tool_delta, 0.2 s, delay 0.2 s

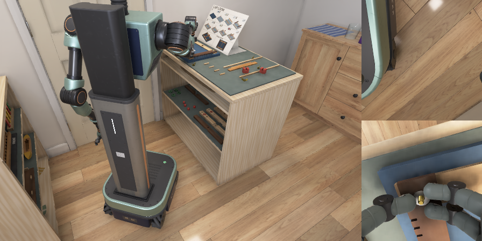R 68 640 1543, 1 100 0, -30 0 95, 7, tips 0 -14 130, 12 10 131, -12 10 131. L -516 1111 1100, -6 100 1, -96 -6 29, 126, tips 0 75 145, 12 -74 147, -12 -74 147. Base. Camera 1480, 0 62 78, 100 0 0

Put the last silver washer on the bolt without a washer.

R500500500500500500496t500502499i500499500m500499500 L500500500500500500500 B500500500
